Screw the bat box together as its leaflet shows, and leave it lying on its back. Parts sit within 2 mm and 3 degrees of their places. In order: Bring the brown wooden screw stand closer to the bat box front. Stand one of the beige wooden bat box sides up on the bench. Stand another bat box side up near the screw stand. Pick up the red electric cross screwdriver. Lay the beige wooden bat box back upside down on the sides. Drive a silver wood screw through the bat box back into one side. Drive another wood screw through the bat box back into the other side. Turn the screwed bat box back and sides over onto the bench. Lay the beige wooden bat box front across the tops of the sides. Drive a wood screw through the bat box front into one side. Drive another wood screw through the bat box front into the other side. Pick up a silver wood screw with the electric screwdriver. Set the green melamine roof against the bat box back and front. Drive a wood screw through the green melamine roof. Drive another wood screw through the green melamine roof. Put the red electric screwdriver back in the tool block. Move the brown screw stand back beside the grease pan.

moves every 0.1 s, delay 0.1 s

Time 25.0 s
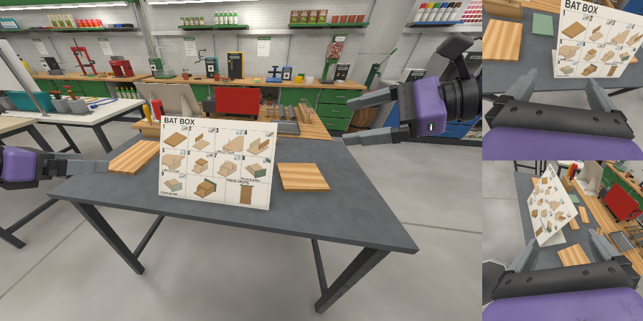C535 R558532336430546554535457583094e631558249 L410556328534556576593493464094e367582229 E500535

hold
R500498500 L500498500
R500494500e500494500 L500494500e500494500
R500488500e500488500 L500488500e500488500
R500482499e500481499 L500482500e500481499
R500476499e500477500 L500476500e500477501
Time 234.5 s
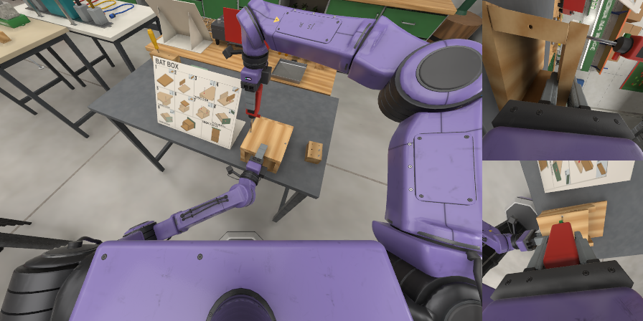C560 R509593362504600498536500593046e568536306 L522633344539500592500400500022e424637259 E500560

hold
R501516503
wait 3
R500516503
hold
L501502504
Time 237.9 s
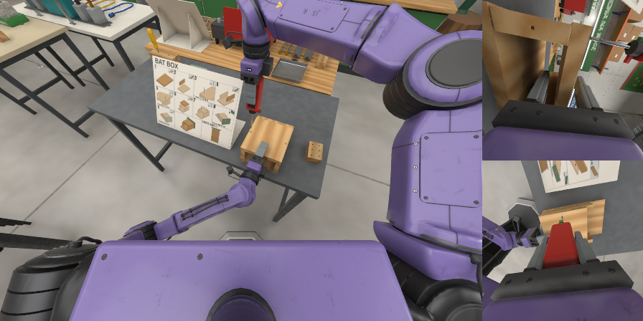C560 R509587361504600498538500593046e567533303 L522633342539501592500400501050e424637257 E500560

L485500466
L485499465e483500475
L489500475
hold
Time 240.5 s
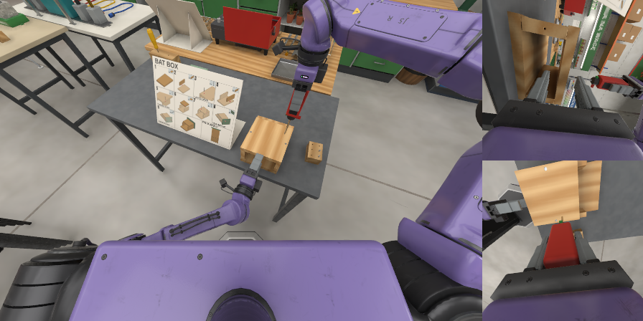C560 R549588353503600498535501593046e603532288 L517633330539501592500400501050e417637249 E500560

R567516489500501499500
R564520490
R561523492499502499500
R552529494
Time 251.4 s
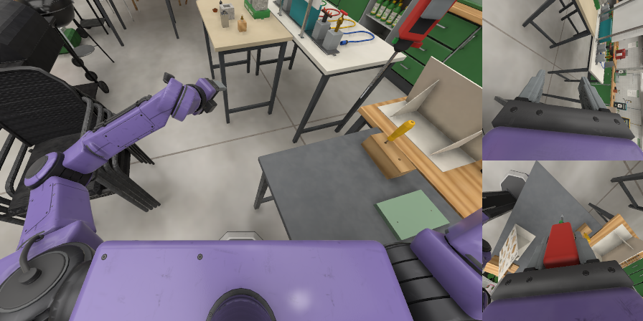C560 R585528349504600497538501593046e589511276 L477591369526555579566430527066e391587290 E500560

B516500500
B510500500
B504500499
B500500495
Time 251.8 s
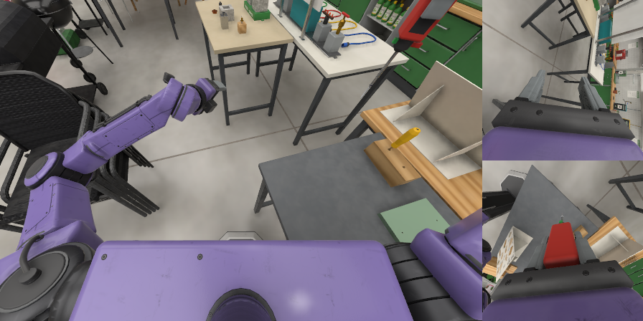C560 R585528349504600497538501593046e589511274 L477591369526555579566430527066e391587289 E500560

B499500489
B500500481
B500500474
R502500500 L501500501 B500500467
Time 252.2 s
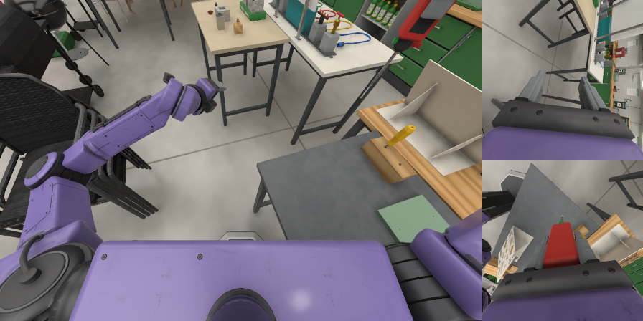C560 R585528349504600498538501593046e590511274 L477591369527555579566430526066e392587291 E500560

L502500500 B500500461
B500500455
B500500448
B500500442
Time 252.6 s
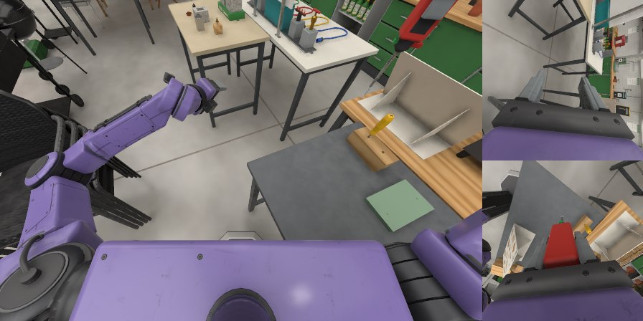C560 R586528348504600498538501593046e590511273 L477591369527555579566430526066e393587292 E500560

R501499499 B500500437
R501499499 B500500432
B500500428
L501499499 B500500423
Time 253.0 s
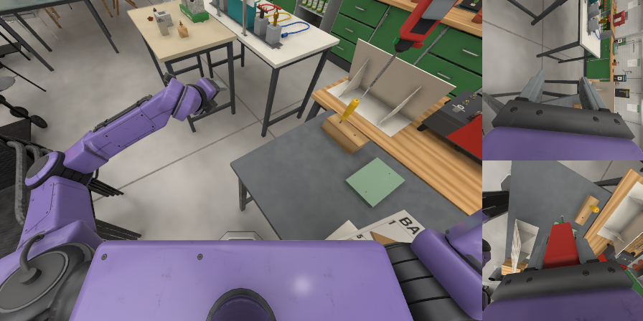C560 R586528348504600497538501592046e591511272 L477591369526555579566430526066e393587292 E500560

B500500420
B500500416
R500499499500501500500 B500500413
B500500411
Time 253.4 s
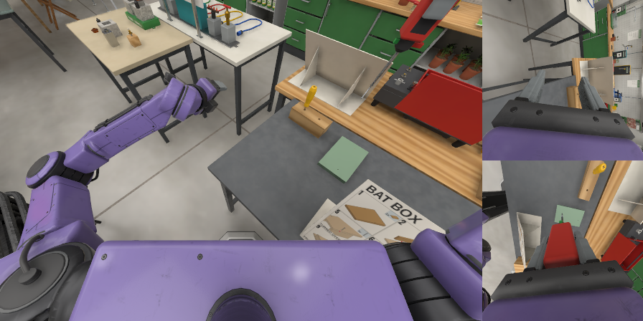C560 R586528348504600498538501592046e591511272 L478591369526555579566430526066e394587293 E500560

B500500409
R500498498 B500500408
R500498498 B500500408
B500500408
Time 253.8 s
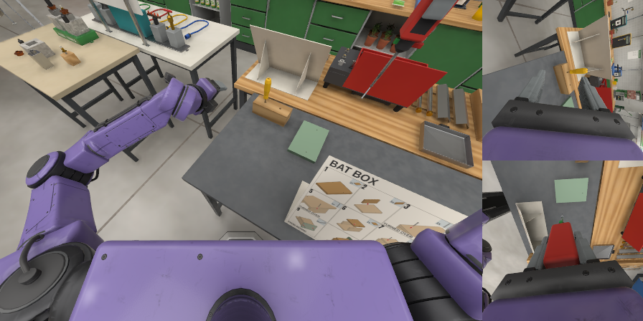C560 R586528348504600497539501592046e591511271 L478591369526555579566430526066e394587293 E500560

B500500408
B500500409
B500500411
B500500414
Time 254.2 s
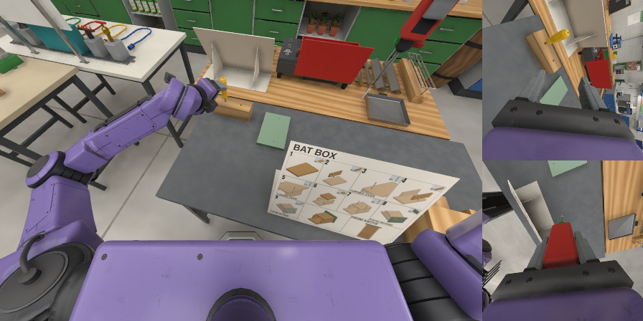C560 R586528348504600497539501592046e591511272 L477591369526555579566430526066e394587293 E500560

B500500416
B500500420
B500500423
B500500428
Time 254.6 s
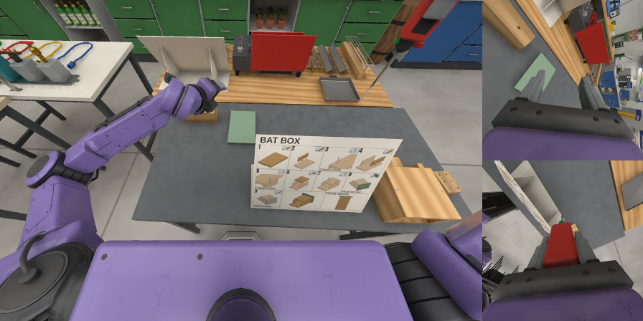C560 R586528348504600497539501592046e590511272 L477591369526555579566430526066e393587292 E500560

B500500432
R498499499 B500500438
B500500443
R498499500 B500500449
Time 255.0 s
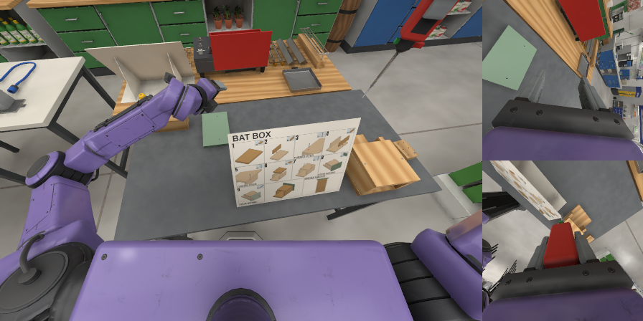C560 R586528348504600497539501592046e590511273 L477591369526555579566430526066e393587292 E500560

L498500500 B500500455
B500500462
B500500468
B500500475
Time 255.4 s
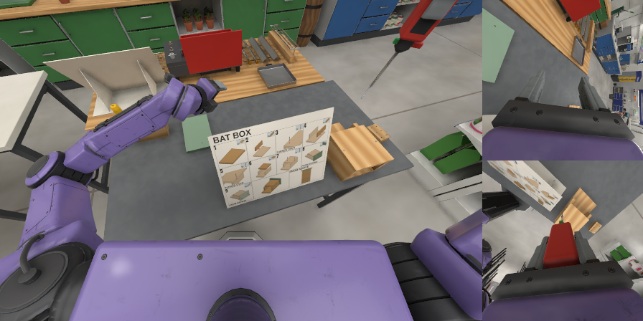C560 R586528348504600497539501592046e589511274 L477591369526555579566430526066e392587291 E500560

R498498499 B500500482
R498498500500499500500 L498499499 B500500490
hold
R498499500
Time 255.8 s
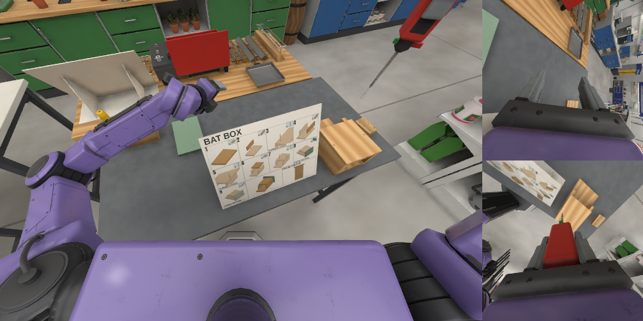C560 R585528349504600498538501592046e589511275 L477591369526555579566430526066e391587290 E500560

hold
hold
L500500499
hold
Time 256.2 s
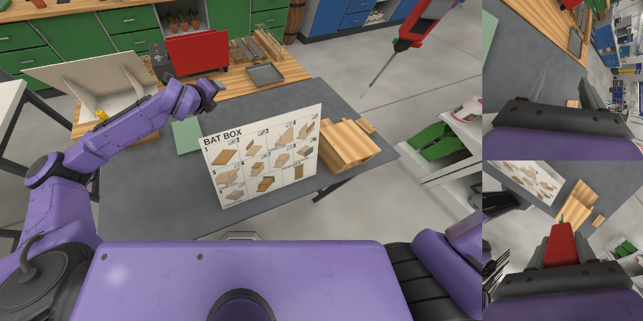C560 R585528349504600497538501593046e589511275 L477591369526555579566430526066e391587289 E500560

hold
hold
L484515510497500506500
L469530520495501511500
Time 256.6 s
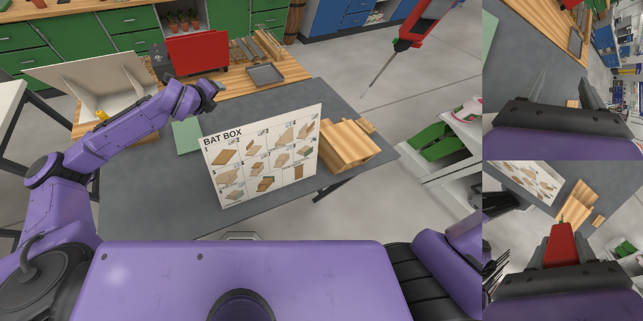C560 R585528349504600497538501593046e589511275 L477591369526555579566430526066e391586289 E500560

L457542529493501515500
L454544530492501516500
L454543530492500516500
L454542529492500516500
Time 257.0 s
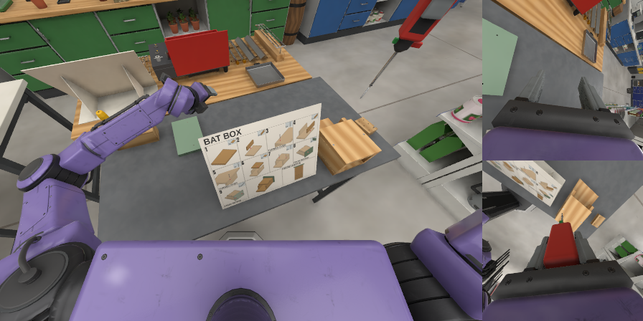C560 R585528349504600497538501593046e589511275 L462606379516566573578446531066e389586287 E500560

L456542528493500516500
L455541528493501516500
L455542529493501516500e510504508
L454542529492501516500e513505510
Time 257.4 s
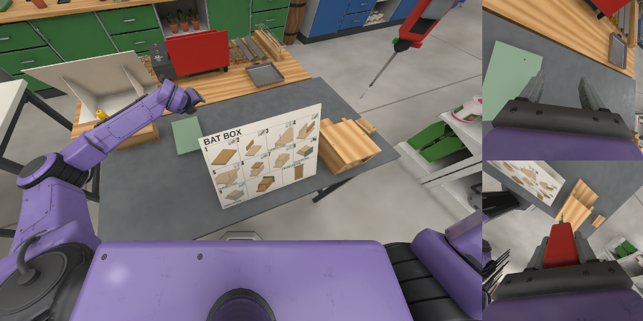C560 R585528349504600498538501593046e589511275 L446621389503574567587465535066e390586289 E500560

L455542529492500517500e518506513
L455541529493500517500
L456540528493501516500
L459537526494501515500
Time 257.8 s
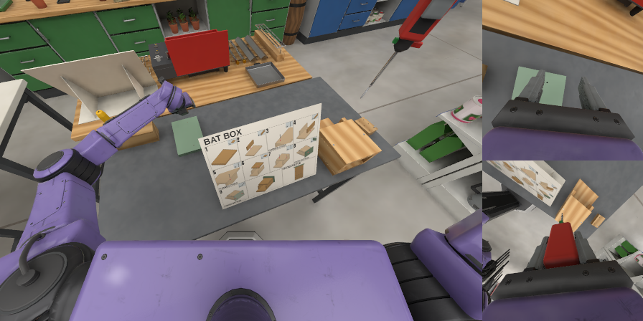C560 R585528349504600497538501593046e589511275 L429636400488580559592487537066e397588294 E500560

L472525518496500511500
L486512509
L497502502500500502500
hold
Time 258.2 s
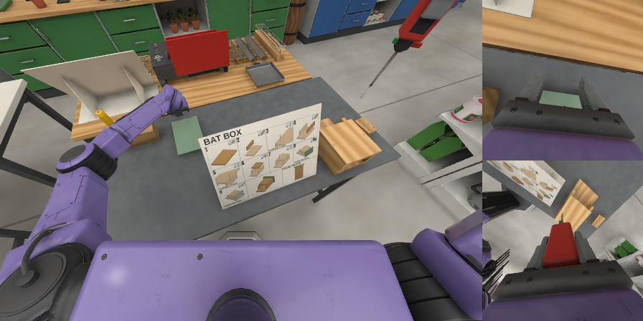C560 R585528349504600497538501593046e589511275 L420645405479581554593500537066e403589297 E500560

hold
hold
hold
hold
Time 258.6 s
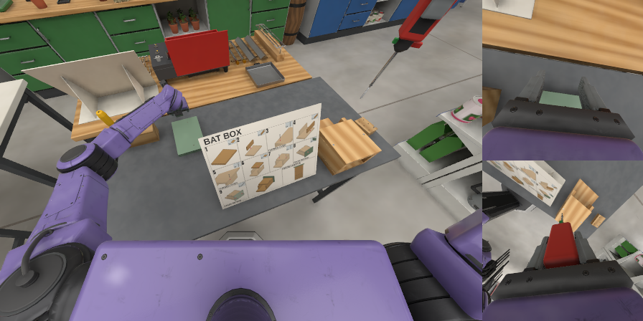C560 R585528349504600497538501593046e589511275 L420645405479581555593500536066e403589297 E500560

hold
L500500500
hold
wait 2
L501508500
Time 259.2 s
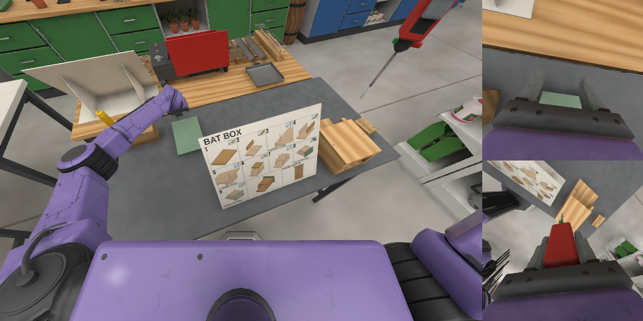C560 R585528349504600497538501593046e589511275 L420645405479581555593500536066e403589297 E500560

L501517499
L501523499
L500522497
L501515490500498499500
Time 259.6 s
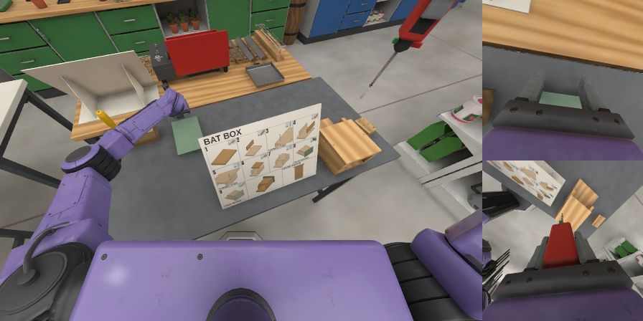C560 R585528349504600497538501593046e589511275 L420650405479581555593500536066e404591298 E500560

L501507480500496499500
L499501469500492500500
L498500459500489500500
L498500454500487500500
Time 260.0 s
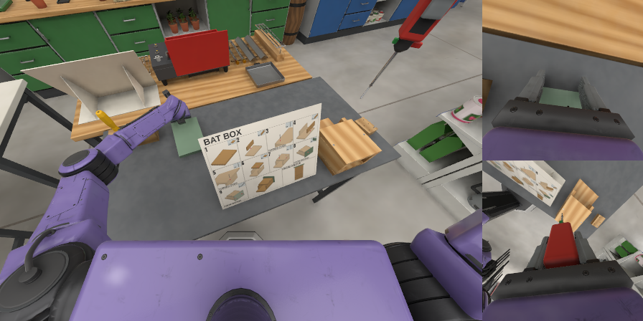C560 R585528349504600497538501592046e589511275 L421653398476581553591500542066e398592293 E500560

L499500453499486500500e478499483
L501501454499485500500
L503501457499486500500
L503502469499490500500
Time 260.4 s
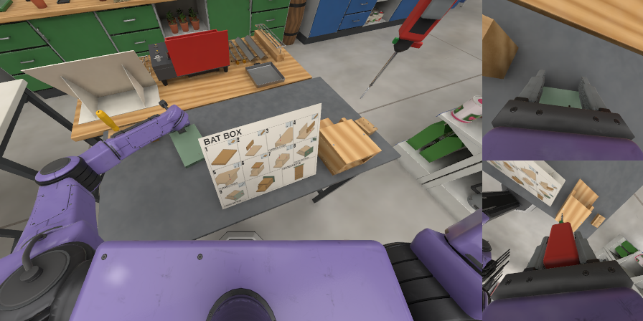C560 R585528349504600497538501592046e589511275 L421653382467581549582500557066e391591287 E500560

L502501484
hold
L500501499
hold
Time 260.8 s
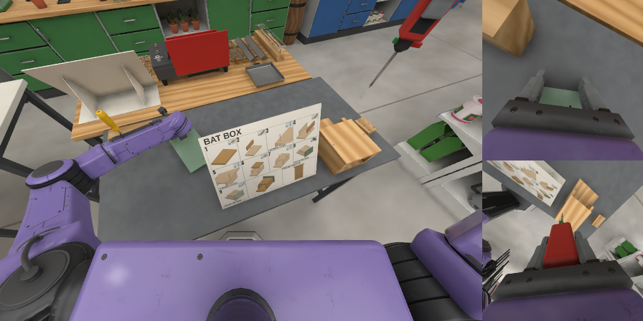C560 R585528349504600497538501593046e589511275 L422653376464581546579500562066e390590287 E500560

hold
hold
L498484502
L496470504
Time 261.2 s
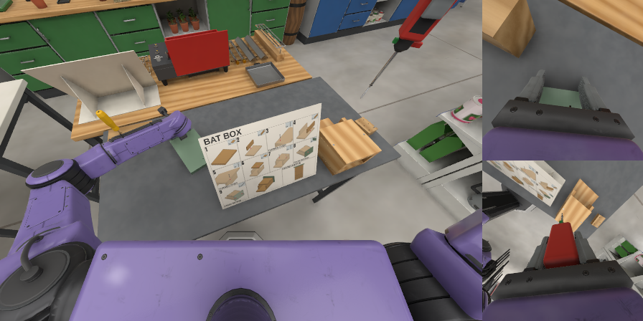C560 R585528349504600497538501593046e589511275 L422653376464581546579500562066e390590287 E500560

L496468505
L498483502
L500495500
hold
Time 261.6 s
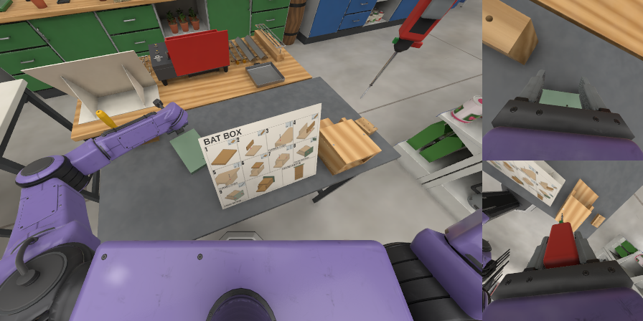C560 R585528349504600497538501592046e589511275 L421644377464581546579500562066e389587287 E500560

hold
hold
hold
L506499499500508500500
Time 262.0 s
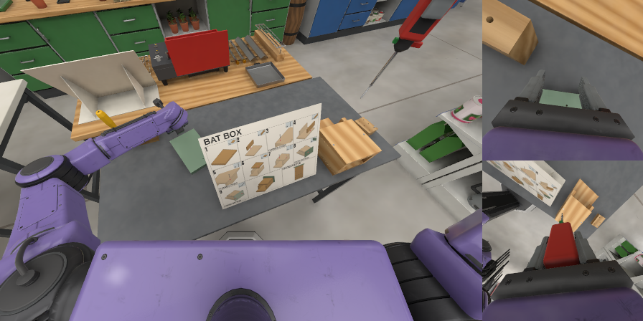C560 R585528349504600497538501592046e589511275 L421644377464581546579500562066e389586287 E500560

L513500498500515500500
L518500498499521500500
L519500497499523500524
L519500497499523500500e493503491
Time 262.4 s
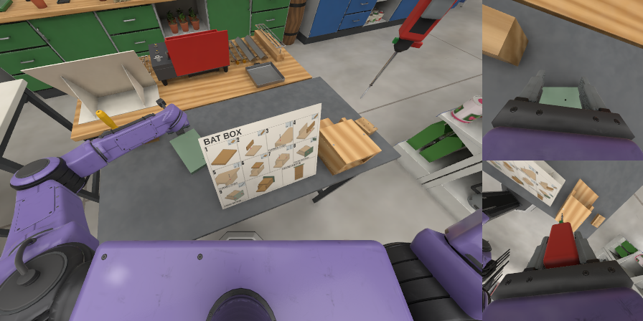C560 R585528349504600497538501592046e589511275 L426644377474582552590501544072e387586285 E500560

L520500497499523500500
L520500497499523500500
L519500497499523500500
L519500496499523500500
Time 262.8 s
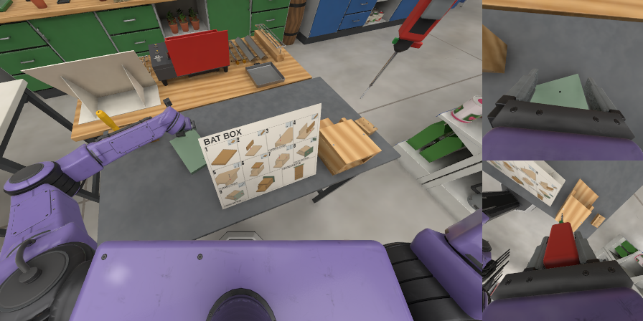C560 R585528349504600497538501593046e589511275 L433644376490582556599502516090e385587282 E500560

L519500496499523500500
L519500496499523500500
L520500496499523500500
L519499496499523500500
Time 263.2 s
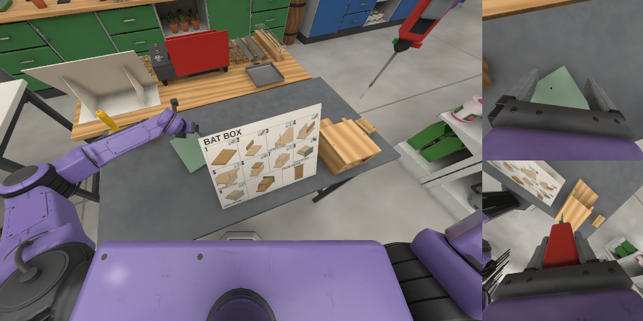C560 R585528349504600497538501593046e589511275 L440645375505583555599502487090e383586281 E500560

L519500495499523500500
L519500495499523500500
L519500494499522500500e501503500
L519500494498522499500
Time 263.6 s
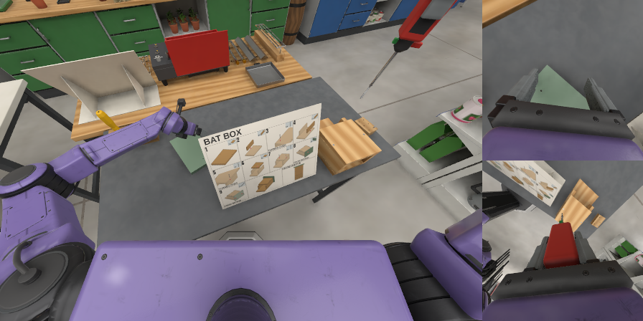C560 R585528349504600497538501593046e589511275 L447645373520584551592502460090e383586281 E500560

L519500494498523499500
L519500495499523500500
L519499494499523500500
L518500494499522500500
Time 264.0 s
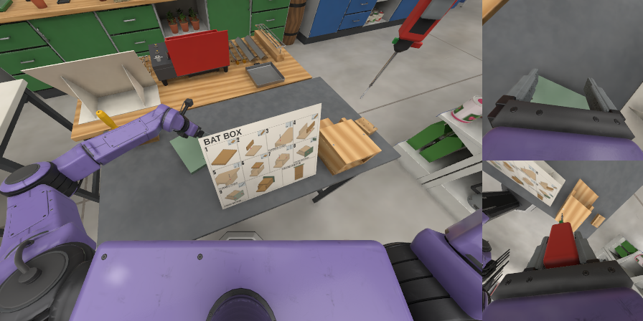C560 R585528349504600497538501593046e589511275 L454645371533585541577501436090e385586283 E500560

L517499494499521500500
L512500496499515500500
hold
L501500499
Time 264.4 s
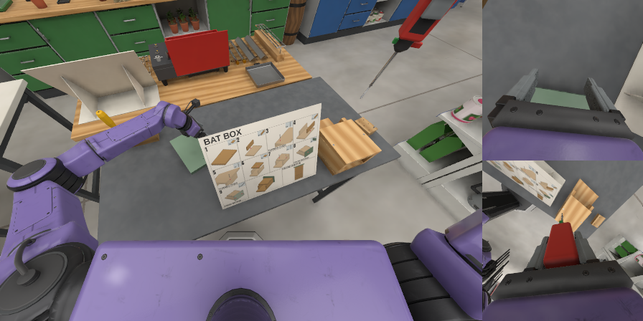C560 R585528349504600497538501593046e589511275 L459645370541585533563500422090e387586285 E500560

hold
hold
L500509499
L500518499500501500500
L500525498
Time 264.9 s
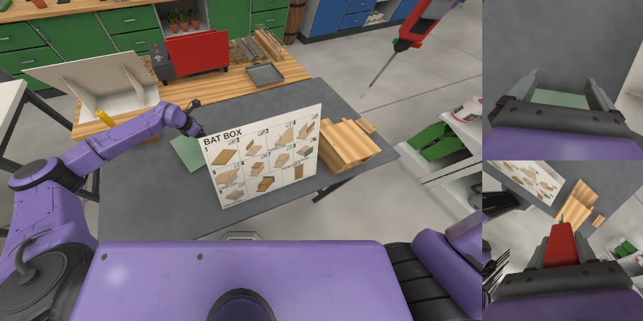C560 R585528349504600497538501593046e589511275 L459647370541585532562500422090e387587285 E500560

L498522498
L492515494500498500500
L484506490501496500500
L475500483501492500500
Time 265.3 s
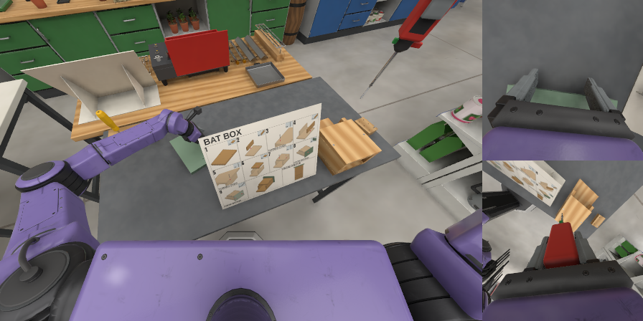C560 R585528349504600497538501592046e589511275 L457653368540585533563500423090e386589283 E500560

L468500478500488500500
L464501474499485500500
L464501473499485500500
L466501471500485500500
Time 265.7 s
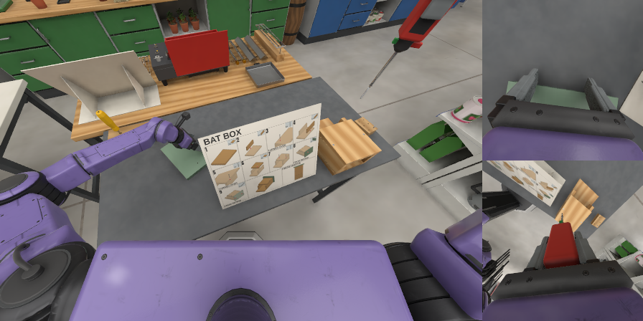C560 R585528349504600497538501592046e589511275 L445653360534585539575501434090e378586273 E500560

L468501470500485499500
L469501468499485500500
L471501469499486500500
L480501478499490500500
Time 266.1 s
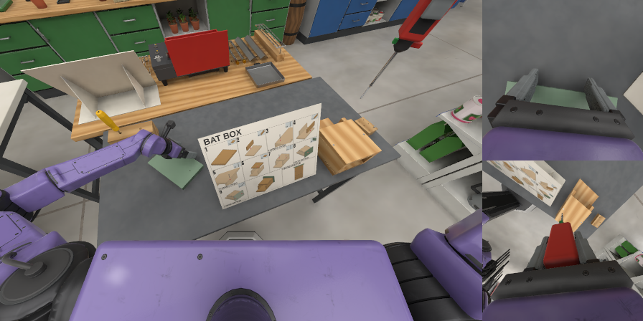C560 R585528349504600497538501592046e589511275 L434653349527585545586500448090e371581260 E500560

L490501488
hold
L500501500
hold
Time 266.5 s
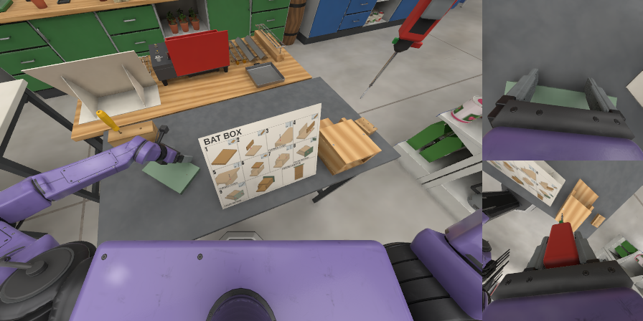C560 R585528349504600497538501593046e589511275 L432653346525585546588500452090e370580257 E500560

hold
hold
hold
R499499500 L502500501 B500500503
R497499502500499500500 L504500502 B500500507
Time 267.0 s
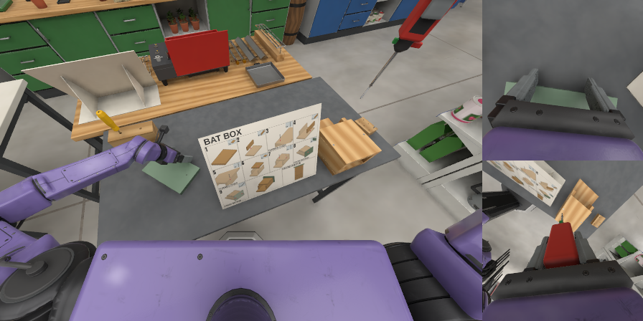C560 R585528349504600497538501592046e589511275 L432654346525585546588500452090e370580257 E500560

R493499504 L505500503500501500500 B500500513
R489498506500498500500 L505500503e502506503 B500500517
R487498506500498500500 L506500503500502500500 B500500520
R489499505500498500500 L509500504500502500500 B500500520
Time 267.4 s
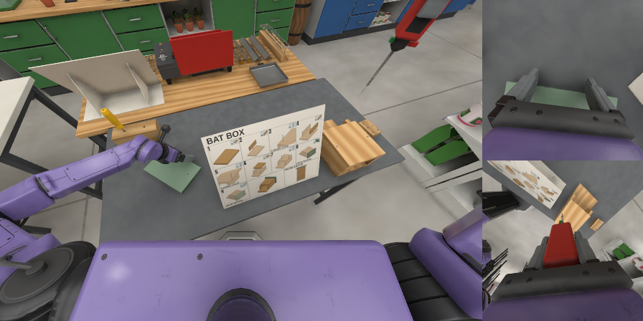C560 R583528350504600497536501593046e586511278 L434653347525585546587500452090e370582258 E500560

R494499503 L512500505500503500500 B500500519
R499499500 L514500507500503500500 B500500516
R504499497 L514500506500503500500 B500500511
R508499494500501500500 L514500506500503500500 B500500506
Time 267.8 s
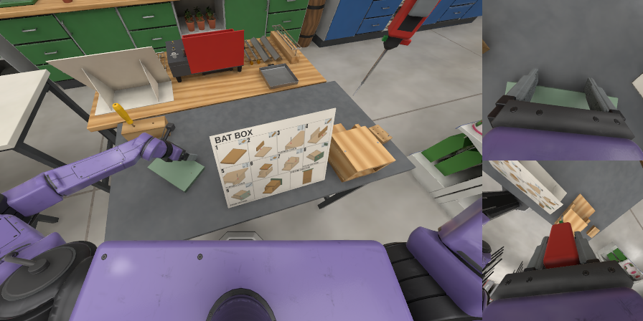C560 R581528351504600497535501594046e586511278 L438654349527585545586500449090e372584262 E500560

R510499493500502500500 L515499506501503500500
R510499493 L514499507501503500500 B499500502
R506499495500502500500 L511499506500503500500 B498500504
R501499498 L508499506 B497500507
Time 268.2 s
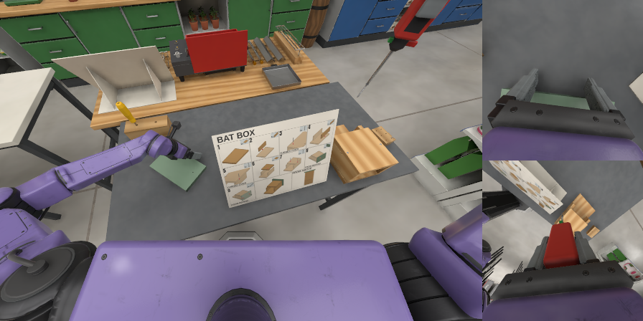C560 R584528349503600497537501593046e588511275 L443654352529585544584500445090e374585266 E500560

R496498501500500500500 L505499506500501500500 B497500510
R493498503500498499500 L506500507500501500500 B496500512
R493499503 L508500508500502500500 B495500514
R494499503 L510500510500503500500 B494500516
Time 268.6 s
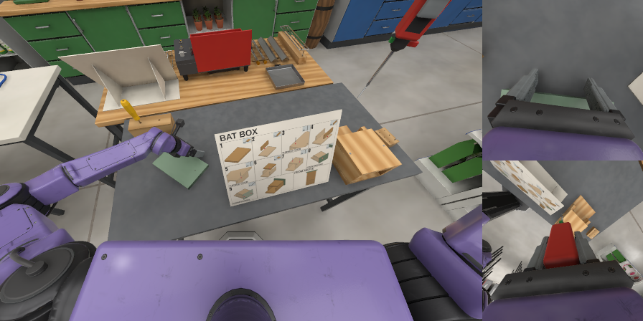C560 R583528350504600497536501593046e587511277 L446654354529585543583500444090e376586269 E500560

R495499502500499500500 L513499511501503500500 B494500517
R495499502 L515499512501503500500 B493500519
R495499502 L517500514500503500500 B492500520
R495499502500499500500 L518500515500504500500 B492500522
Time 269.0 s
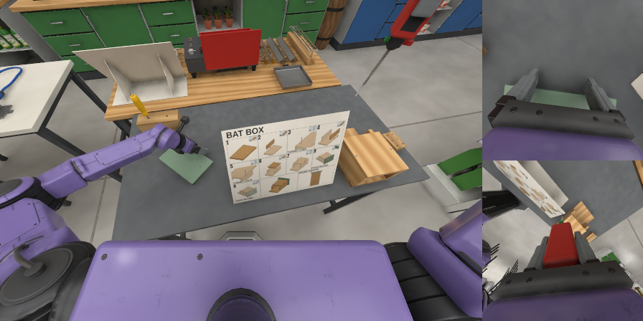C560 R581529351504600497535501594046e585511278 L450654359531585542581500441090e379588274 E500560

R496498501 L520499515500504500500 B492500523
R496499501 L522499516500505500500 B491500525
R497499501501499500500 L524500516500505500500 B491500526
R496499501 L525500516500505500500 B491500526
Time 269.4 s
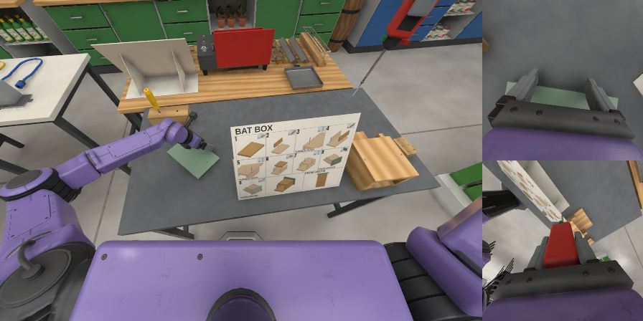C560 R580528352504600497535501594046e584511279 L458654365533585540577500436090e385589281 E500560

L526500516501505500500e521509518 B491500526
L527500517501505500500 B490500526
L528500516500506500500 B490500526
L529500515500506500500 B490500526
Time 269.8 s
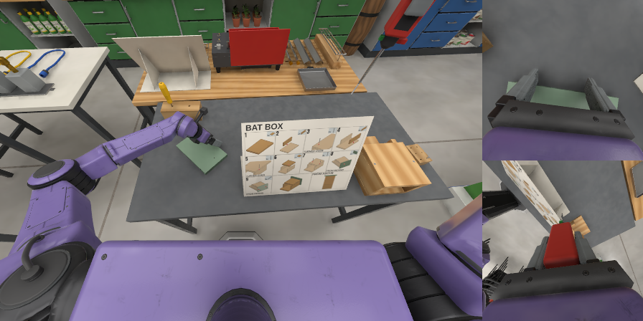C560 R579528352504600498534500594046e584511279 L467653371536585538573500432090e393592288 E500560

L529500514500506500500 B491500525
R500499499 L529500513500505500500 B491500525
R501499499 L529500513500505500500 B492500524
L529500512500505500500 B492500523
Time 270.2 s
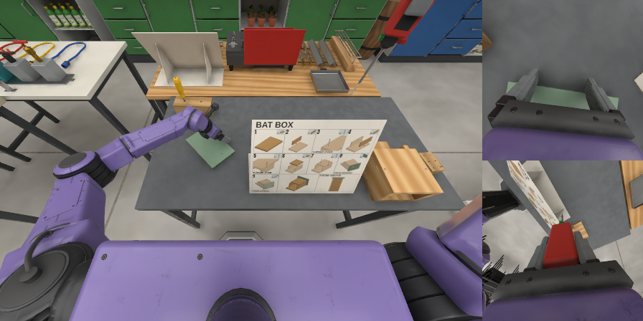C560 R580528352504600498534500594046e584511279 L478653376538585535568500426090e402592295 E500560

R502498498 L529500511501505500500 B492500521
R503499497500501501500 L528499510501505500500 B492500519
R504499496 L527499508501505500500 B493500518
R504499496500501500500 L525499507500505500500 B494500516
